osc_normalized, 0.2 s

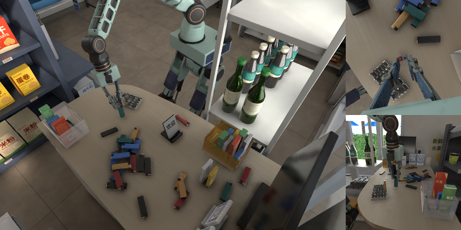R 585 85 93, 0 26 -97, 100 -1 -1, 22. Base. Camera 874 769 866, -43 -47 -77, -74 67 0

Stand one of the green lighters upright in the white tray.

[-0.016, -0.032, 0.279, 0.001, -0.020, -0.171, 0.80, 0.000, 0.000, 0.000]
